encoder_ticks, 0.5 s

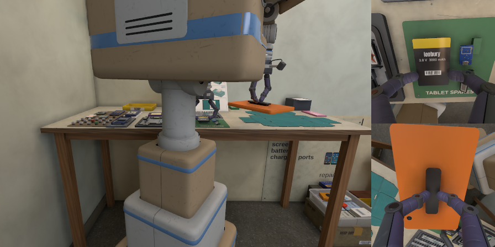R joints 112 19 -116 117 -64 9 36, 333 -166 939, 0 0 -100, -87 50 0, 10, tips 0 -13 144, 0 14 145. L joints 87 2 -113 84 -67 -2 -67, 364 84 819, 0 0 -100, 50 -86 0, 47, tips 0 32 132, 0 -32 132. Torso joints 523. Base. Camera -453 -287 1029, 84 48 -25, 50 -87 1
3319,2260,727,3380,1317,2148,2458,10,0,-13,144,0,14,145,3038,2066,765,3005,1286,2027,1289,47,0,32,132,0,-32,132,523,0,0,2048

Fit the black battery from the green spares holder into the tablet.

3320,2260,728,3380,1316,2148,2458,0,0,23,119,0,-35,103,3070,2123,790,3117,1257,2017,1336,33,0,19,127,0,-12,124,523,0,0,2048
